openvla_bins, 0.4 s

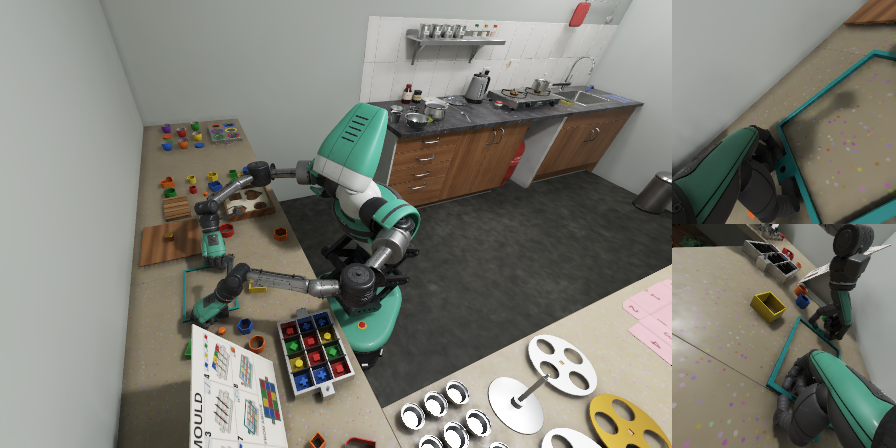R -417 153 1116, -6 76 64, 35 62 -70, 0, tips 17 35 106, 19 56 108, 6 43 74, -10 40 66, -21 39 60. L -386 302 940, -6 77 64, 94 -18 31, 16, tips 17 -25 106, 18 -67 107, 6 -44 72, -10 -40 63, -21 -40 57. Base. Camera 854, 7 -77 -64

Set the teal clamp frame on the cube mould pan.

129 121 122 128 128 128 0 128 132 126 129 124 126 128 128 125 128 128 124 129 128 126 129 121 122 128 128 128 3 128 126 128 128 130 128 128 128 124 128 128 125 128 127 126 128 128 128
